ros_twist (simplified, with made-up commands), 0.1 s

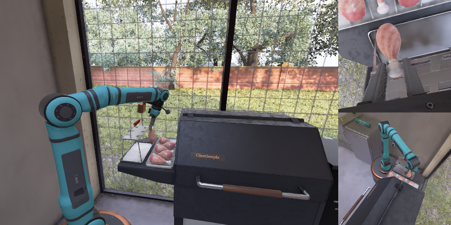R 440 317 1023, -28 10 -95, -41 -91 3, 25. Base. Camera 303 -665 1380, 25 93 -26, 97 -26 1

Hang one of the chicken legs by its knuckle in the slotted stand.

twist: {linear: {x: -0.061, y: 0.025, z: -0.001}, angular: {x: 0.01, y: 0.10, z: 0.04}}
gripper: {position: 0.023}
cmd_vel: {linear: {x: 0.000, y: 0.000}, angular: {z: 0.00}}
